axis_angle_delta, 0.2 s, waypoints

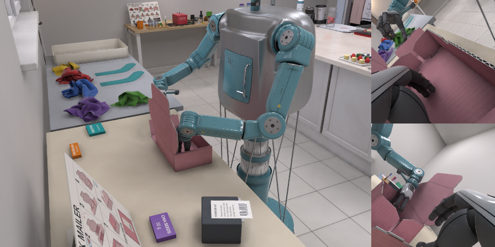R 391 -205 97, 31 63 -71, 31 64 70, 44, tips 17 21 124, 21 80 125, 4 80 125. L 418 65 16, 2 -1 -100, 6 100 -1, 78, tips 14 0 124, 21 -93 125, 4 -93 125. Base. Camera 891 1106 718, -38 -81 -44, -90 44 -3

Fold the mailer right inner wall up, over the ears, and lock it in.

right position: 0.1 0.5 -0.4; rotation: 0.99 0.14 0.04 0.9; gripper: 4.7; thumb: 0.4 -0.3 0.1; index: 0.0 0.0 0.0; middle: 0.0 0.0 0.0
left position: -0.3 0.5 -1.6; rotation: 0.30 0.95 -0.12 0.9; gripper: 7.6; thumb: 0.1 -0.1 0.0; index: 0.0 0.1 0.0; middle: 0.0 0.0 0.1
base: 0.0 0.0 0.0
